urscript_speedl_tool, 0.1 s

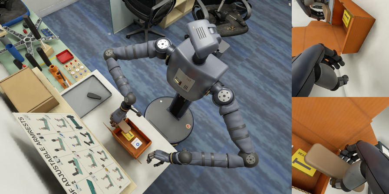R -86 1157 389, 0 100 0, -71 0 -70, 50, tips 15 13 124, 21 77 125, 4 78 125, -13 78 121, -27 75 109. L 129 1159 138, -49 74 -46, 71 4 -70, 23, tips 15 -28 124, 21 -66 125, 4 -66 126, -12 -67 122, -28 -70 110. Base. Camera 2015, 7 89 45, 100 -7 0

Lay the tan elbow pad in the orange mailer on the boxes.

speedl(in_tool([0.226, 0.004, 0.001, -0.05, 0.05, -0.05]), a=5) # right
rq_move(163) # right
set_thumb([0.000, 0.000, 0.000]) # right
set_index([0.000, 0.000, 0.000]) # right
set_middle([0.000, 0.000, 0.000]) # right
set_ring([0.000, 0.000, 0.000]) # right
set_little([0.000, 0.000, 0.000]) # right
speedl(in_tool([0.000, 0.000, 0.000, 0.00, 0.00, 0.00]), a=5) # left
rq_move(193) # left
set_thumb([0.000, 0.000, 0.000]) # left
set_index([0.000, 0.000, 0.000]) # left
set_middle([0.000, 0.000, 0.000]) # left
set_ring([0.000, 0.000, 0.000]) # left
set_little([0.000, 0.000, 0.000]) # left
set_base([0.000, 0.000, 0.00])
